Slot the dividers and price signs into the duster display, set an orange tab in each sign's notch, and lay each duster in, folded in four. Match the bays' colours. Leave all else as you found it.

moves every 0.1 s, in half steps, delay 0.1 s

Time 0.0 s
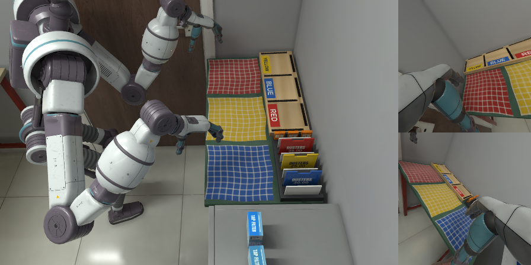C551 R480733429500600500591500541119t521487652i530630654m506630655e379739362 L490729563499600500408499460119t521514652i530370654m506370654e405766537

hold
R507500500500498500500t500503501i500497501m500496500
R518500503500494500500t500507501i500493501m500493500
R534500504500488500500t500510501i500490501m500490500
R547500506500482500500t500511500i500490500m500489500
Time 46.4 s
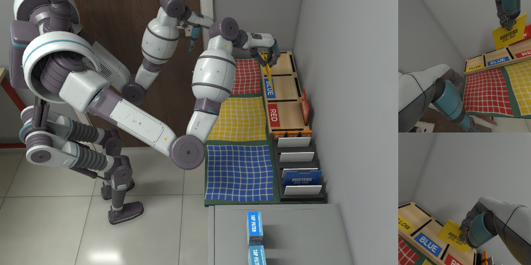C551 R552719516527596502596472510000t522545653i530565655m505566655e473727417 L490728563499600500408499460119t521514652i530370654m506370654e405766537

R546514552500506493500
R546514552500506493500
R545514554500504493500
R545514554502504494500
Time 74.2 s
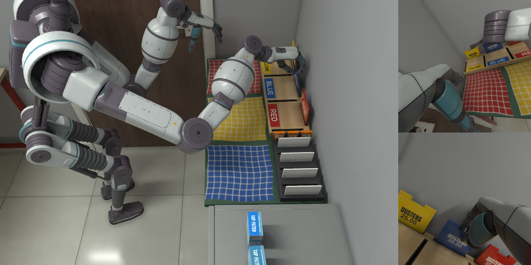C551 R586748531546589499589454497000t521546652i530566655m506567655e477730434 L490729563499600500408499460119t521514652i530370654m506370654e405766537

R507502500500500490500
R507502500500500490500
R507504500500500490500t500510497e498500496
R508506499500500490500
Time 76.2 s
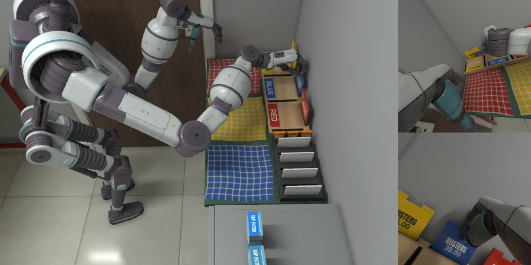C551 R590749531561580498580439497000t521548652i530563654m506565654e475733433 L490728563500600500408499460119t521514652i530370654m506370654e405766537

Rm500499500
R502502501500500500500
hold
hold
hold
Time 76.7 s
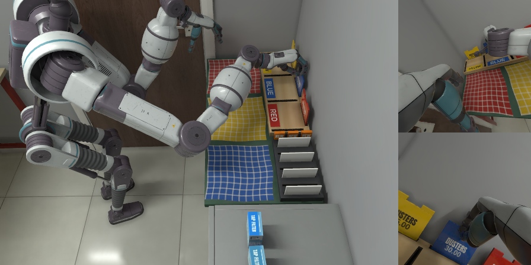C551 R590749531561579499579439497000t521548652i530563654m506565654e475733434 L490729563499600500408499460119t521514652i530370654m506370654e405766537

hold
R497494500499500502500
R494486501
R496478499
R496476499t501504499i500497499
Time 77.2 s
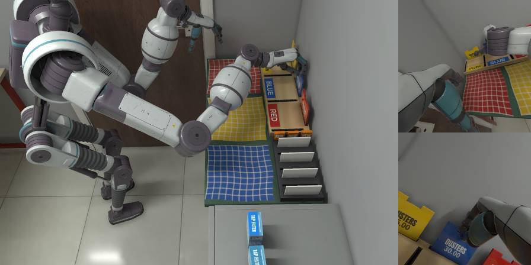C551 R589748531560580498580440498000t521548652i530563654m506565654e475733433 L490729563499600500408499460119t521514652i530370654m506370654e405766537

R497476500t501505499i500496499m500499500
R497478500t501506499
Rt502507498i499495498m500499499
R500496500t502508497m500498499
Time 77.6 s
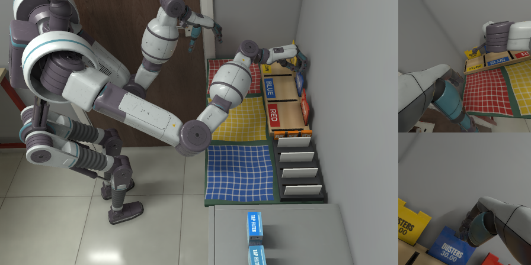C551 R588743531560580498580440498000t521549652i530563654m506564654e476732433 L490728563499600500408499460119t521514652i530370654m506370654e405766537

Rt502509497i499494497
hold
R498498499i500494498
R490492493500500503500t502503499i500499499m500504501
R482484484501498506500t501493501i500510501m500511502e500486476
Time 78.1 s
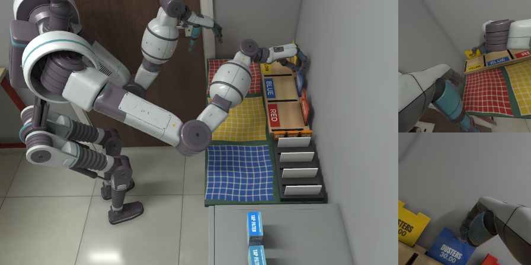C551 R588742531560580498580440498000t520550652i529563654m506563653e476731433 L490729563499600500408499460119t521514652i530370654m506370654e405766537

R474476471500496510500t501486501i500515501m500516501e498478457
R467470460499492512500i500515501m500514501
R470476442498486513500m500508500
R476486427497480515500
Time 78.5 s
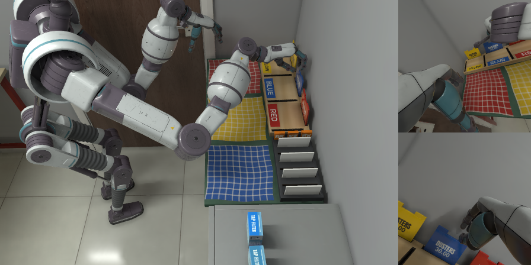C551 R583738525556583500583444500018t521539653i530576655m506578654e475728425 L490729563499600500408499460119t521514652i530370654m506370654e405766537

R481492416497476515500e472452394
R484498412495474514500e468446394
R485498414496474512500e464442399
R485498414497474515500
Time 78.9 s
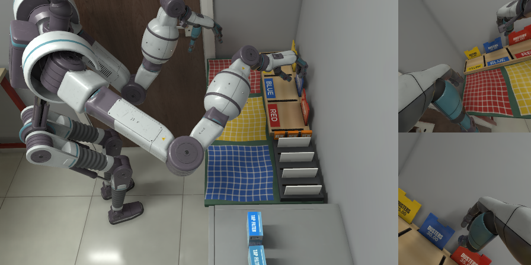C551 R578736509547588505587453516024t522536653i530580655m506580654e470719404 L490729563499600500408499460119t521514652i530370654m506370654e405766537

R485496414497474515500
R486496412498472513500
R488498413496472512500
R488496413495474514500
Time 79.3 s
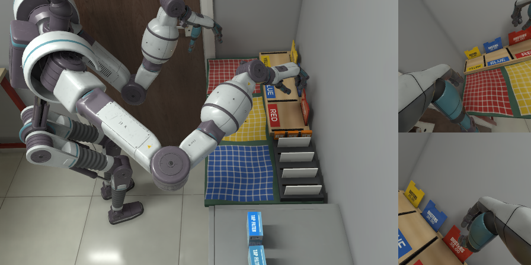C551 R574736491537592510586461534024t522536653i530580655m506580654e461706385 L490729563500600500408499460119t521514652i530370654m506370654e405766537

R487496415497474515500
R486498412497474515500
R486498412497474515500
R488496413496474512500
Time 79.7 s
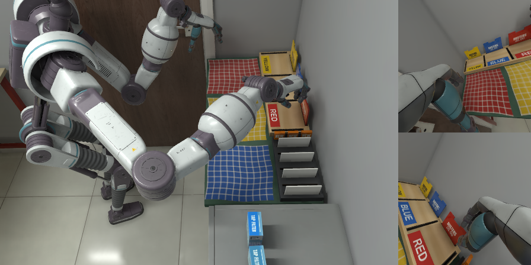C551 R571736473526596513581471551024t522536653i530580655m506580654e453694373 L490729563500600500408499460119t521514652i530370654m506370654e405766537

R491498415496474512500
R492500418496474512500
R497502422496472509500
R503506423494472505500
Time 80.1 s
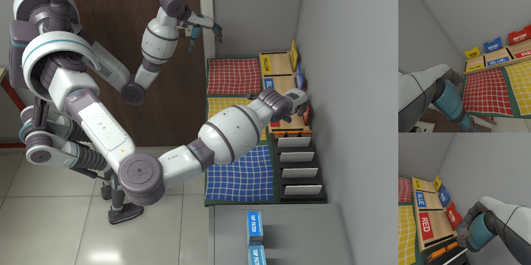C551 R568735455516598514571479567024t522536653i530580655m506580654e447688367 L490728563500600500408499460119t521514652i530370654m506370654e405766537

R504510425492472504500e502496501
R503510426492472504500
R505508427494472505500
R505510427493472507500
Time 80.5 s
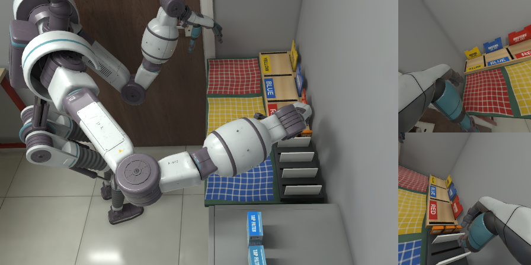C551 R568736439511599512556484581024t522536653i530580655m506580654e447687367 L491728563500600500408500460119t521514652i530370654m506370654e405766537

R505510427492474504500
R503510426492474504500
R502510428492472504500
R505508427491472506500
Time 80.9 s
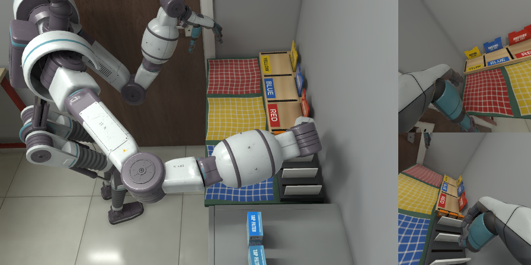C551 R568738424506599509539489592024t522536653i530580655m506580654e450690370 L490729563499600500408499460119t521514652i530370654m506370654e405766537

R504510429491472506500
R505510427489472505500e536500535
R502510428489472505500
R503512433492474504500
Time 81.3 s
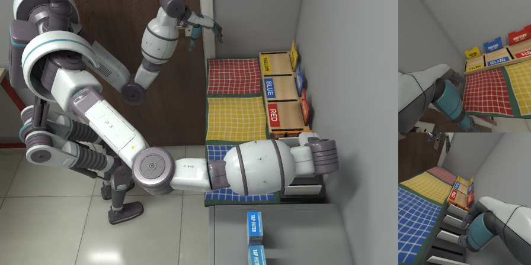C551 R569740408502600505519495598024t522536653i530580655m506580654e457692376 L490729563499600500408499460119t521514652i530370654m506370654e405766537

R501526450493482503500
R501538471493490503500
R501540488
R501534496496498502500
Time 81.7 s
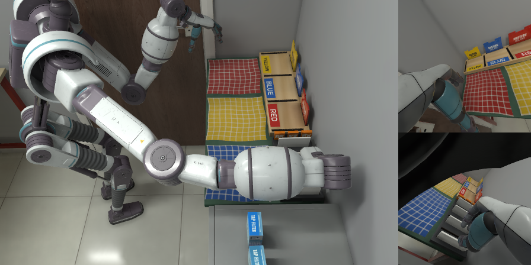C551 R569745397500600501505499600024t522536653i530580655m506580654e463693383 L490729563499600500408499460119t521514652i530370654m506370654e405766537

R500520497
hold
R500500500500500500500
hold
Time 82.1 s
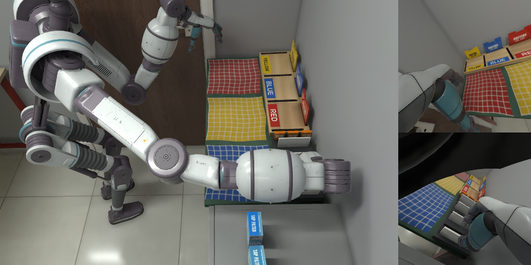C551 R569749396499600500504500600024t522536653i530580655m506580654e464694384 L490729563499600500408499460119t521514652i530370654m506370654e405766537

Rt500501500i500497499m500499500
R500504500i500498499m500499500
R500510500t500505499i500496499
R502516501t500502500i500499500m500498500
R502520501t500502500m500499500
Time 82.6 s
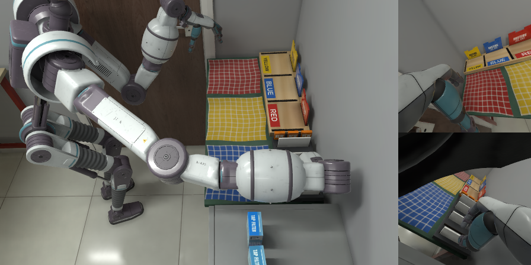C551 R569750396499600500504500600021t522538653i530578654m506580654e464694385 L490729563499600500408499460119t521514652i530370654m506370654e405766537

R503526500t500505499i500497499m500498499
R503528500t500498500i500502500m500501500
R502526501t500502500i500499500m500499500
R502522501500500497500t500497501i500502501m500500501
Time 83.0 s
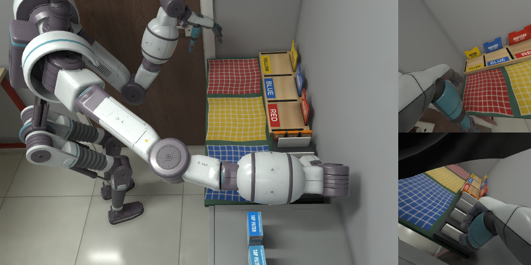C551 R570756397499600500504500600015t522541652i529576653m506578654e465696386 L490729563499600500408499460119t521514652i530370654m506370654e405766537

R502516501t500501500
R500512500t500505499i500497499m500498499
Rt500499501i500500501m500499500
Ri500500501
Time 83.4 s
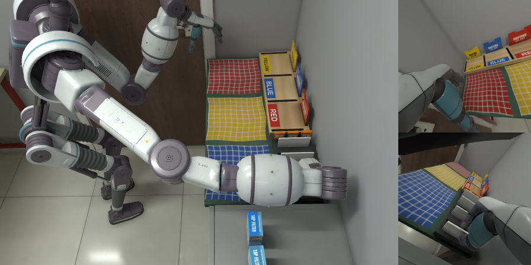C551 R570759397500600500504500600016t522541652i529577654m506578654e465698386 L490728563499600500408499460119t521514652i530370654m506370654e405766537

Rt500496501i500502501
hold
Rt500503500i500496500m500498500
Rt500506500i500494500m500495500
Ri500493500m500495500
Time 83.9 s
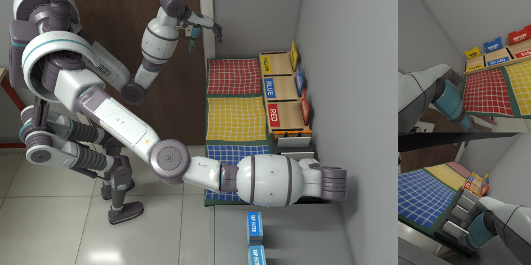C551 R570760397500600500504500600017t521539653i529577655m506577655e465698386 L490729563499600500408499460119t521514652i530370654m506370654e405766537

Rt500506500i500493500m500495500
Rt500505500i500493500m500495500
Rt500505500m500495500
Rt500500499i500498499m500494500
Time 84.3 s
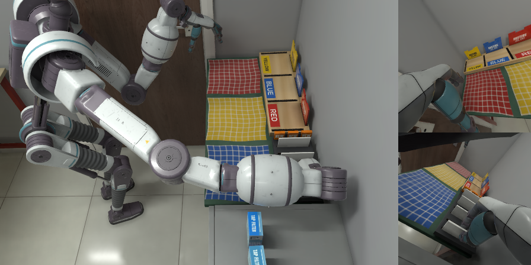C551 R570760397500600500504500600003t522546654i529569656m506570655e465698386 L490729563499600500408499460119t521514652i530370654m506370654e405766537

Rt500505498i500494498m500499499
Rt501512496i500491497m500498498
Rt502519494i500488496m500498498
Rt502520494i499487495m500496498
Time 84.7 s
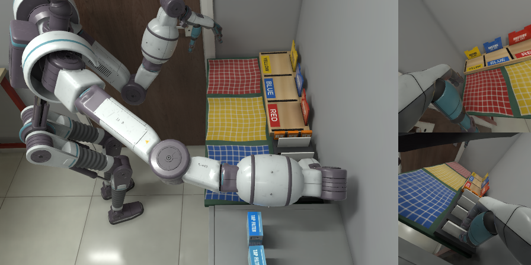C551 R570760397500600500504500600001t521546654i530566655m506568654e465698386 L490729563499600500408499460119t521514652i530370654m506370654e405766537

Rt502518494i499487495
R500496500
R500490500
R500488500
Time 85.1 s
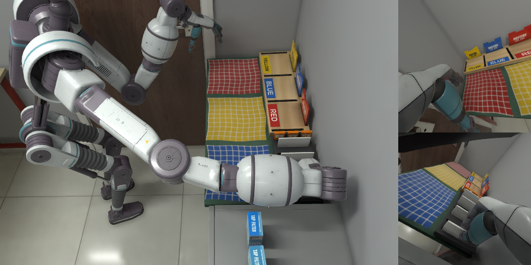C551 R570759397500600500504500600000t521547653i530567655m506568654e465698386 L490729563499600500408499460119t521514652i530370654m506370654e405766537

R500488500
R500488500499498502500
R500486500
R500488500
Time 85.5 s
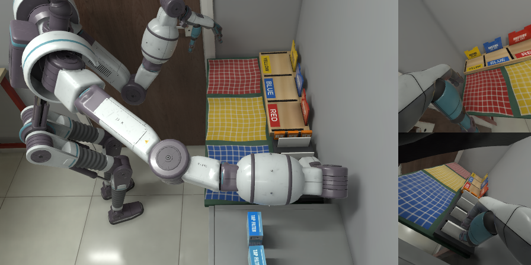C551 R570757397500600500503500600000t522547653i530567655m506568654e465697386 L490729563499600500408499460119t521514652i530370654m506370654e405766537

R501488498
R500488500
R500488500
hold
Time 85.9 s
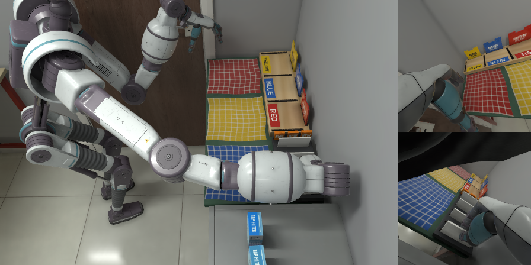C551 R570754397500600500503500600000t521547653i530567655m506568654e465696386 L490729563499600500408499460119t521514652i530370654m506370654e405766537

hold
hold
R499486502e499488494
R498468503
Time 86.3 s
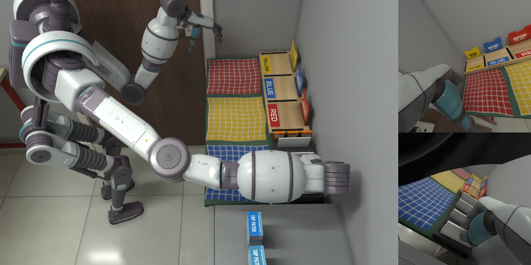C551 R570754397500600500503500600000t521547653i530567655m506568654e465696386 L490729563499600500408499460119t521514652i530370654m506370654e405766537

R496448502
R494438505503500500500
R494436518
R495444535
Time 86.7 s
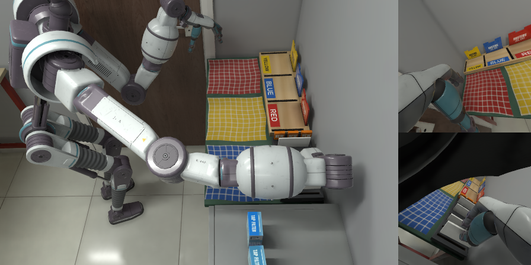C551 R569744397500600500503500600000t521547653i530567655m506568654e464692384 L490729563499600500408499460119t521514652i530370654m506370654e405766537

R496464558504500501500
R497484577
R498498589507500500500e495506497
R498498592507500500500
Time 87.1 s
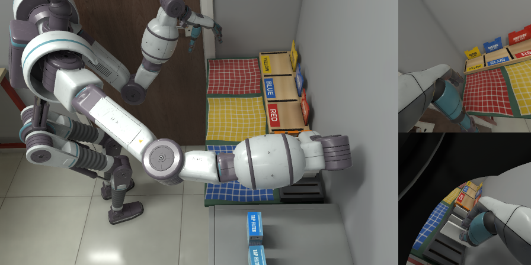C551 R568736409500600502503498600000t521547653i530567655m506568654e463691382 L490729563499600500408499460119t521514652i530370654m506370654e405766537

R498498592507500500500
R497500594507500500500
R497500591506500499500
R497498591506500499500
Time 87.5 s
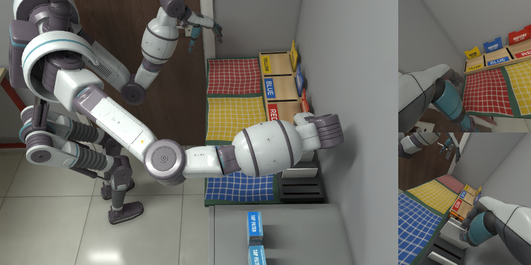C551 R568735429500600506503494600000t521547653i530567655m506568654e463693383 L490729563499600500408499460119t521514652i530370654m506370654e405766537

R498498592507500500500e511508515
R498500592507500500500
R498500592508500499500
R497500591
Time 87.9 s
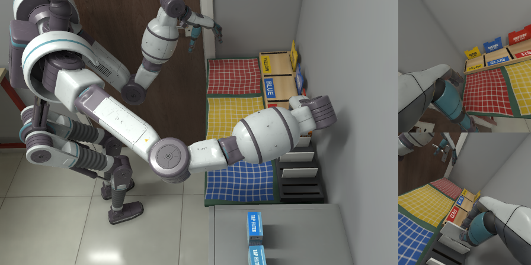C551 R567735449500600510503490599000t521547653i530567655m506568654e466696386 L490729563499600500408499460119t521514652i530370654m506370654e405766537

R498500592506500499500
R498498592507500500500
R501502592507500500500e520512531
R504504591506500499500
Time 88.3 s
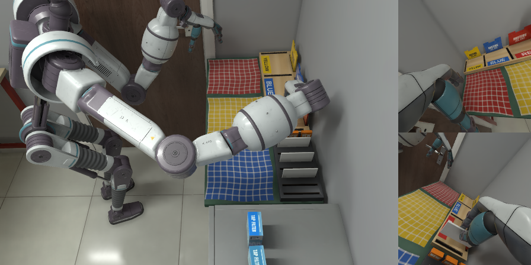C551 R567735469500599514503486599000t521547653i530567655m506568654e469700393 L490729563499600500408499460119t521514652i530370654m506370654e405766537

R504504591506500499500
R503504593507500497500
R504504591507500497500
R504506591506500499500e522512545
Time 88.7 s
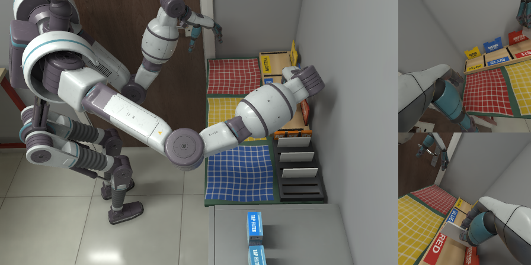C551 R568736489500598518503482598000t521547653i530567655m506568654e474703401 L490729563499600500408499460119t521514652i530370654m506370654e405766537

R504504591506500499500e522510548
R506502592506500499500e521510549
R504506591506500499500e522514552
R504506591506500499500e519514553
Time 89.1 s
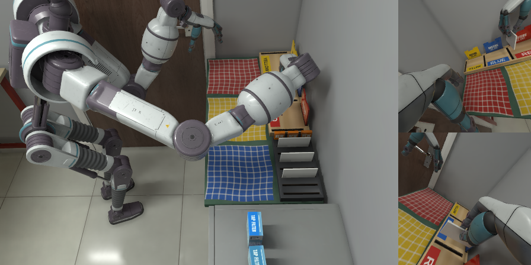C551 R568737509500598521503479598000t521547653i530567655m506568654e479705412 L490728563499600500408499460119t521514652i530370654m506370654e405766537

R504502591506502499500e519512556
R506502592506502499500e518510557
R506506592507500497500e517510559
R504506591507500497500e516510560
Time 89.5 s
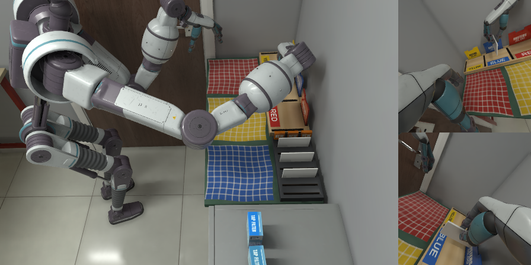C551 R570738529500597525504475597000t521547653i530567655m506568654e484708425 L490729563499600500408499460119t521514652i530370654m506370654e405766537

R504504591506500499500e514508564
R504504591506500499500e514506566
R504504591506500499500e513504568
R504504591506500499500e510504569
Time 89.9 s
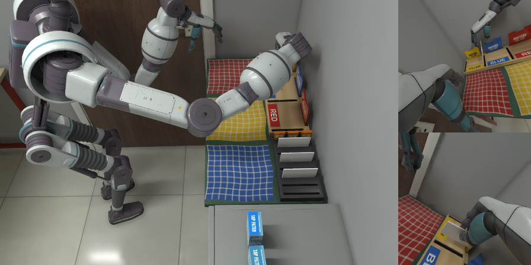C551 R570739549500596529503471596000t521547653i530567655m506568654e487709439 L490729563499600500408499460119t521514652i530370654m506370654e405766537

R504504594506502499500e508502572
R504506591506502499500e507502573
R505514587504500498500e503502576
R507528581504500498500e501504574
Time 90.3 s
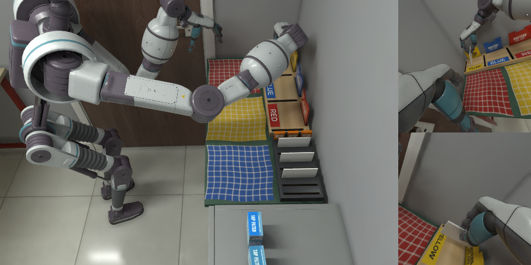C551 R571740569500594533504467594000t521547653i530567655m506568654e489710455 L490728563499600500408500460119t521514652i530370654m506370654e405766537

R509540567
R507544552
R506536536
R504524525
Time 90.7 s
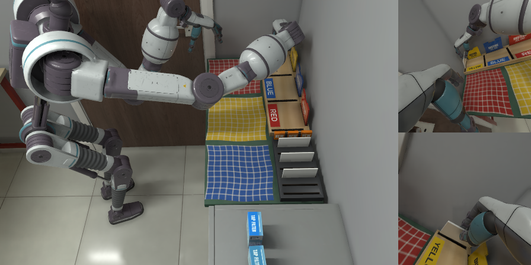C551 R573748584500594534503466594000t521547653i530567655m506568654e489711471 L490729563499600500408499460119t521514652i530370654m506370654e405766537

R502512514
hold
hold
hold
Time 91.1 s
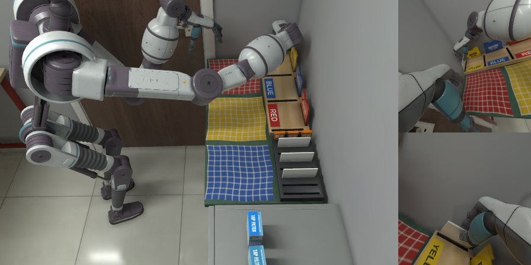C551 R573751588501594534503466594000t521547653i530567655m506568654e489711476 L490729563499600500408499460119t521514652i530370654m506370654e405766537

hold
R500502500
R500506500
R500506500
